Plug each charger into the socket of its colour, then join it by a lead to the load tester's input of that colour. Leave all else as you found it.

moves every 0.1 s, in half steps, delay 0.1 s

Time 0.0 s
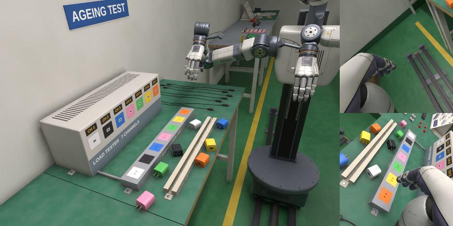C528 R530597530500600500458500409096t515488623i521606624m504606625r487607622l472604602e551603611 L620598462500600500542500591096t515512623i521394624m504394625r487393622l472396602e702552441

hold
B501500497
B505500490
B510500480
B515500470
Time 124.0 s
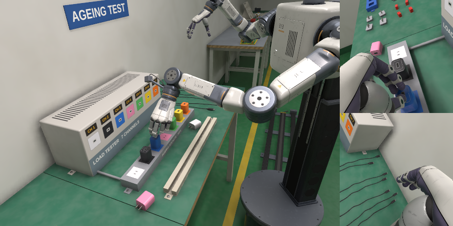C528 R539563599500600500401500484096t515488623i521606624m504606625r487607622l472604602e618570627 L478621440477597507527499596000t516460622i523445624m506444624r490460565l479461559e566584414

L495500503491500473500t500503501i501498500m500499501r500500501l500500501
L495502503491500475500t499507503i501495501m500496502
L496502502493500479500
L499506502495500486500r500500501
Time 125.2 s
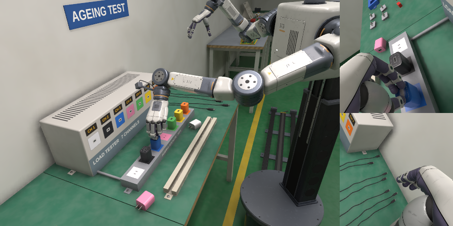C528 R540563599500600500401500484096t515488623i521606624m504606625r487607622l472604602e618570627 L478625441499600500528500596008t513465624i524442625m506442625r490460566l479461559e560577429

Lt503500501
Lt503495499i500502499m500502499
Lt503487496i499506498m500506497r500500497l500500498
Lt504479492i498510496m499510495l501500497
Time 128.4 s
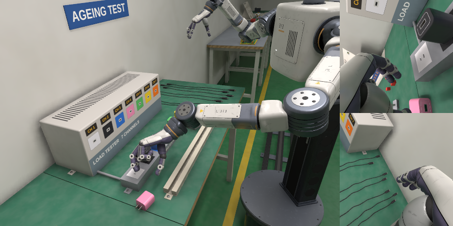C528 R539563599500600500401500484096t515488623i521606624m504606625r487607622l472604602e618570627 L474626392476579444596513477053t515487624i524419625m506418625r490460566l479461559e581572379

L497510455483538492500
L500510454485538493500
L500512457485536493500
L502524466488526496500
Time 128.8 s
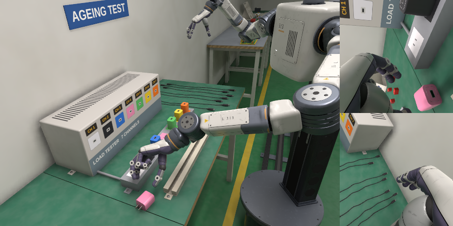C528 R539563599500600500401500484096t515488623i521606624m504606625r487607622l472604602e618570627 L473628384465574443587504452054t515487624i524419625m506418625r490460566l479461559e584567373

L499534479491518498500
L500530490496510499500
hold
hold
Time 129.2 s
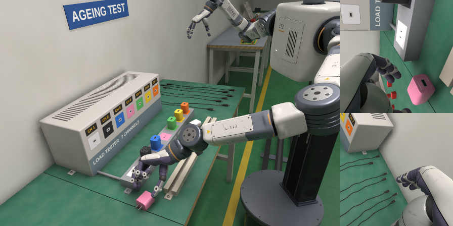C528 R539563599500600500401500484096t515488623i521606624m504606625r487607622l472604602e618570627 L473633380459572443581500442054t515487624i524419625m506418625r490460566l479461559e585567372

hold
L500518500
L498536499
L498546499
L498542499
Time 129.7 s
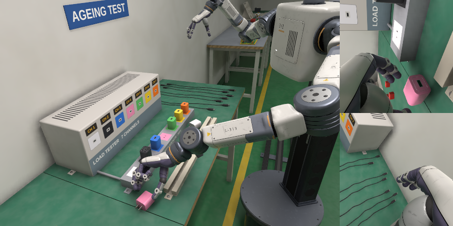C528 R539563599500600500401500484096t515488623i521606624m504606625r487607622l472604602e618570627 L473636379460572443581500442054t515487624i524419625m506418625r490460566l479461559e585569373

L500534500
L502526501
hold
hold
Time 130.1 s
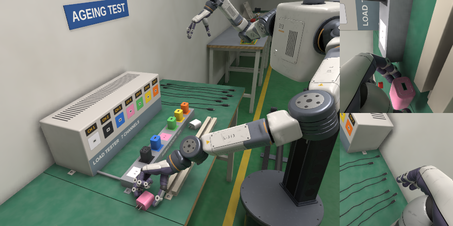C528 R539563599500600500401500484096t515488623i521606624m504606625r487607622l472604602e618570627 L473643380460572443581500442054t515487624i524419625m506418625r490460566l479461559e584573376

hold
Lt500494500i500505500m500505500
hold
Li500505500m500505500
Lt500496500i500505500m500505500
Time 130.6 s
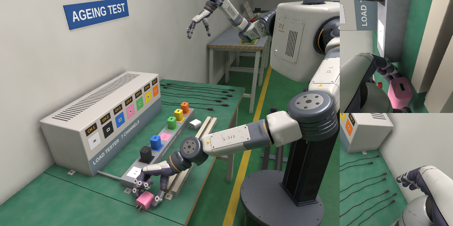C528 R539563599500600500401500484096t515488623i521606624m504606625r487607622l472604602e618570627 L473644379459572443581500442046t515484624i524422625m506422625r490460566l479461559e584573376

Lt500497500i500505500m500505500
Lt500497500i500505500m500505500
Lt500497500i500505500m500505500
Lt500496499i500503499m500502499
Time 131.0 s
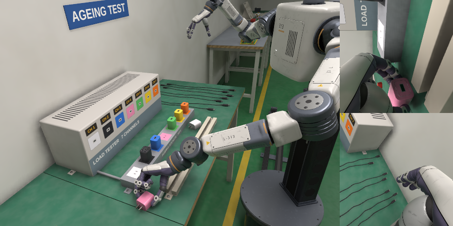C528 R539563599500600500401500484096t515488623i521606624m504606625r487607622l472604602e618570627 L473644379459572443581500442038t515481624i524427626m506427625r490460566l479461559e584573376

Lt501483496i499507498m500507497r500500498l500500498
Lt502472492i498512496m499511495r500500497
Lt503469490i498515496m499514495l501500497
Lt503470491i498516496m499514495r500500497l501499497
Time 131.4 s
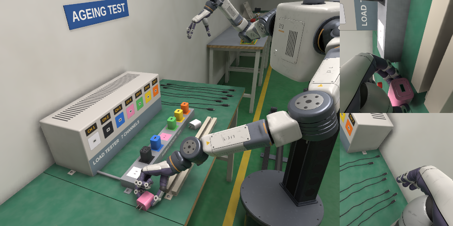C528 R539563599500600500401500484096t515488623i521606624m504606625r487607622l472604602e618570627 L473644379460572443581500442035t515479624i524429625m507429625r490460564l479461558e584573376

L500500500r500500497
Ll500500498
Lr499500497l500500498
hold
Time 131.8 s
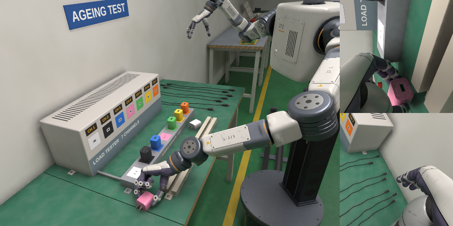C528 R539563599500600500401500484096t515488623i521606624m504606625r487607622l472604602e618570627 L473644379460572443581500442034t515478624i523429625m506429624r490460560l479460554e584573376

L500498500m500514496r500499497l500499498
L500480500
L500458500
L499428504503498500500i499515496r499499498l500499498
L503410512509494502500
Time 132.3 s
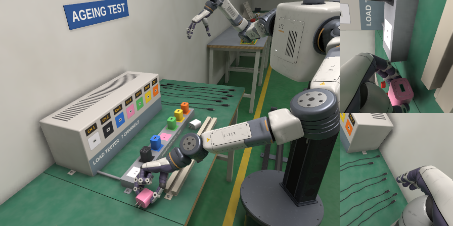C528 R539563599500600500401500484096t515488623i521606624m504606625r487607622l472604602e618570627 L473639379460572443582500442034t515478624i523429625m506429625r491459557l479459552e585571375

L505408527516486505500e511460476
L506420541525480507500m499514495r500498499
L507444549529476508500
L507470549532474507500
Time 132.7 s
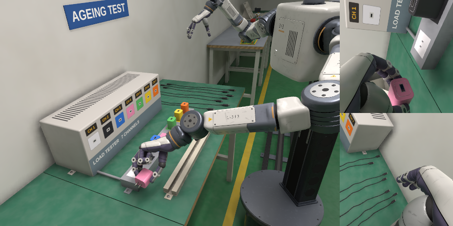C528 R539563599500600500401500484096t515488623i521606624m504606625r487607622l472604602e618570627 L474622385462577449587510451034t515478624i524429625m506429625r490457556l478459551e587564370

L509488550534472509500
L508492552534474509500
L509492550534474509500
L509492550534474509500
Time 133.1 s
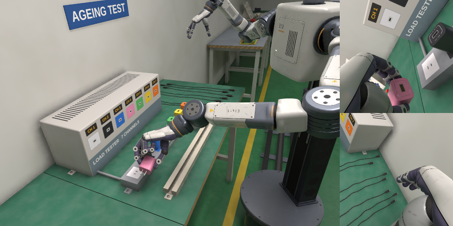C528 R539563599500600500401500484096t515488623i521606624m504606625r487607622l472604602e618570627 L476620396466585461593524471034t515478624i524429625m506429625r490457555l478459551e588568371

L511492551534474509500
L509492550531474509500
L509492550531472509500
L509492550532474507500e495524516
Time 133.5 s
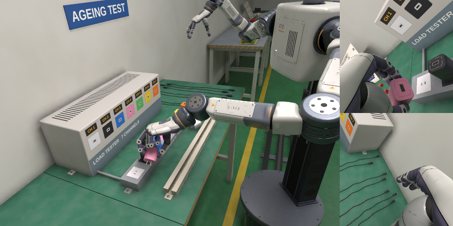C528 R539563599500600500401500484096t515488623i521606624m504606625r487607622l472604602e618570627 L478618406466591475594534494034t515478624i524429625m506429625r490457555l478459551e588574373

L511492551534474509500e494522518
L510492549533474510500
L511494551533474510500
L509494550532474507500
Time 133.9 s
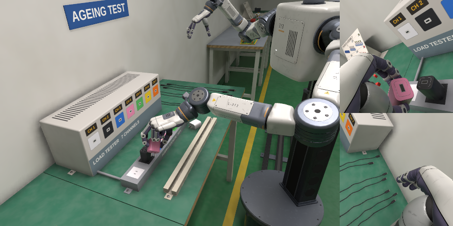C528 R539563599500600500401500484096t515488623i521606624m504606625r487607622l472604602e618570627 L480617417464592489590538519034t515478624i524429625m506429625r490457555l478459551e587579376

L509494550532474507500
L511494551532474507500
L511494551534474509500
L511494551534474509500e493530532
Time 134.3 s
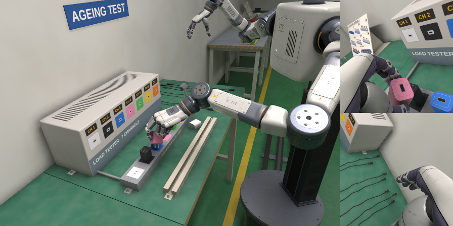C528 R539563599500600500401500484096t515488623i521606624m504606625r487607622l472604602e618570627 L481615427459591503583536543034t515478624i524429625m506429625r490457555l478459551e586585382

L512494550534472509500e491528534
L512492550531474509500
L511494551531474509500
L511494551531474509500
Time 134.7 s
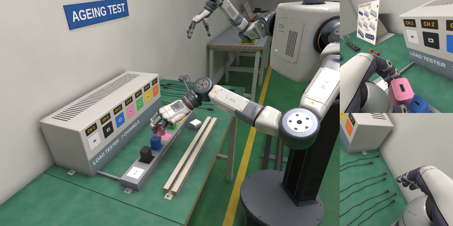C528 R539563599500600500401500484096t515488623i521606624m504606625r487607622l472604602e618570627 L483614437452586515571528564034t515478624i524429625m506429625r490457555l478459551e585591388

L512496553534474509500
L511496551534474509500
L512502553534474509500
L512510550531474509500e501530551
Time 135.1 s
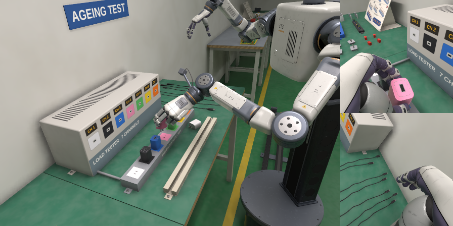C528 R539563599500600500401500484096t515488623i521606624m504606625r487607622l472604602e618570627 L485613448443579525557515581034t515478624i524429625m506429625r490457555l478459551e584598398

L511538547529476508500e507534549
L508564539525480507500e517536544
L506572525515488504500
L503560512508494503500
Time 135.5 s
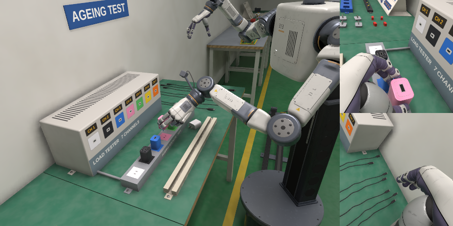C528 R539563599500600500401500484096t515488623i521606624m504606625r487607622l472604602e618570627 L487621457435570530543502590034t515478624i524429625m506429625r490457555l478459551e586605407

L502536504t502470490
hold
hold
hold
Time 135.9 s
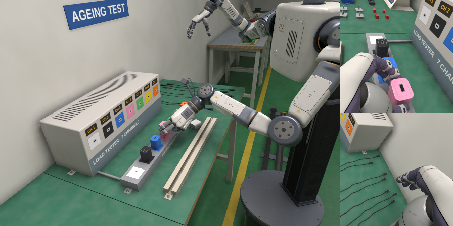C528 R539563599500600500401500484096t515488623i521606624m504606625r487607622l472604602e618570627 L487627458434569530542500591034t515478624i524429625m506429625r490457555l478459551e588608410

L497504498500502497500
L495508496501504496500
L495512496501504496500
L498512499
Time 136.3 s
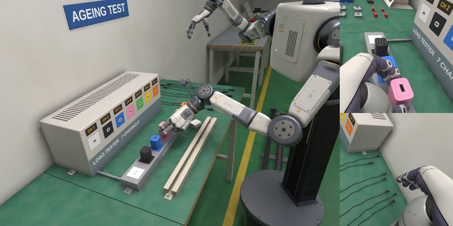C528 R539563599500600500401500484096t515488623i521606624m504606625r487607622l472604602e618570627 L486628457436570531543500590034t514478624i524429625m506429625r490457555l478459551e588608410

hold
hold
L500502500
hold
hold
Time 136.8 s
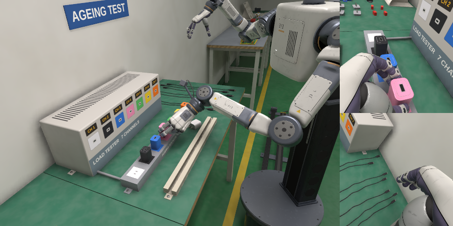C528 R539563599500600500401500484096t515488623i521606624m504606625r487607622l472604602e618570627 L486629457437571531544499590034t515478624i524429625m506429625r490457555l478459551e589608410

L500508500
L500514500
L500520500
L500524500
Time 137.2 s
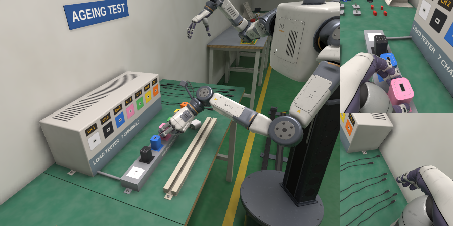C528 R539563599500600500401500484096t515488623i521606624m504606625r487607622l472604602e618570627 L486630457436570531544499590034t516478624i524429625m506429625r490457555l478459551e589608410

L500522500
hold
hold
L500508497t500485497i499508499m500507498
L500502497t500501500i500501500m500501500
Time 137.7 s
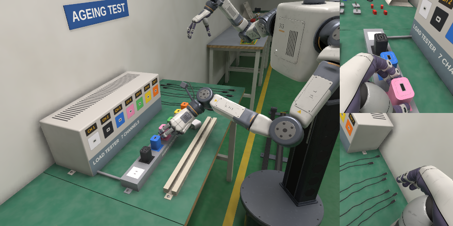C528 R539563599500600500401500484096t515488623i521606624m504606625r487607622l472604602e618570627 L486631457436570531544499590034t516478624i524429625m506429625r490457555l478459551e589609410

Lt500502500i500498500m500498500
L500498500t500504500i500496500m500496500e494494495
L499484502498500496500t499505500i500493500m500493500r500501502l500501501
L499466502496500492500r500504504l501502505
